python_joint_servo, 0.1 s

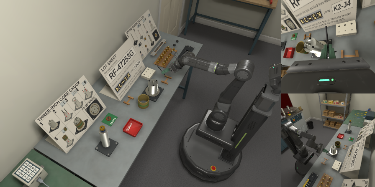R joints -3 4 87 27 45 -10, 551 41 141, 66 36 -65, 17 -92 -34, 4. Torso joints 185. Base. Camera 86 1146 1293, 33 -55 -76, -86 -52 0
arm.servo_j([-0.052, 0.076, 1.525, 0.477, 0.793, -0.181])
arm.gripper.move(0.004)
torso.move(0.185)
base.move(0.000, 0.000, 0.000)

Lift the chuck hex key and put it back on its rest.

arm.servo_j([-0.018, 0.085, 1.535, 0.410, 0.843, -0.565])
arm.gripper.move(0.000)
